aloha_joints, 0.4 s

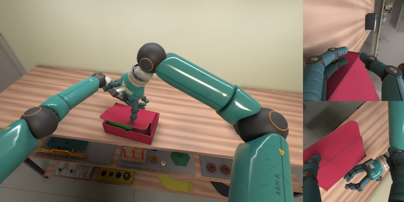R joints 117 54 -59 99 98 -78 20, 536 10 198, 15 45 -88, 57 69 45, 126, tips 0 -74 146, 12 74 147, -12 74 146. L joints 106 25 -64 22 -33 78 -96, 665 -62 79, -15 -92 -37, -11 -35 93, 22, tips 0 20 146, 12 -19 146, -12 -19 146. Torso joints 354. Base. Camera 174 -112 578, 71 2 -70, 9 -99 6
[1.846, 0.438, -1.114, 0.389, -0.579, 1.358, -1.681, 0.17, 0.000, 0.020, 0.146, 0.012, -0.019, 0.146, -0.012, -0.019, 0.146, 2.037, 0.940, -1.022, 1.721, 1.715, -1.360, 0.352, 1.00, 0.000, -0.074, 0.146, 0.012, 0.074, 0.147, -0.012, 0.074, 0.146, 0.354, 0.000, 0.000, 0.000]

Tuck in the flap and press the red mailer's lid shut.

[1.843, 0.439, -1.115, 0.412, -0.582, 1.354, -1.678, 0.18, 0.000, 0.020, 0.146, 0.012, -0.019, 0.147, -0.012, -0.018, 0.146, 1.985, 0.954, -1.042, 1.830, 1.647, -1.309, 0.451, 1.00, 0.000, -0.076, 0.145, 0.012, 0.074, 0.146, -0.012, 0.074, 0.146, 0.354, 0.000, 0.000, 0.000]
